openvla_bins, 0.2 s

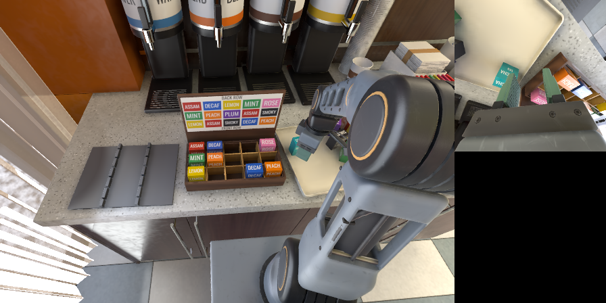R 243 -5 664, -1 60 80, -60 63 -48, 43. Base. Head -4 53. Camera 645, 0 -60 -80

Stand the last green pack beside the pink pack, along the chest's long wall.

162 120 134 128 172 185 117 128 128 128 128 128
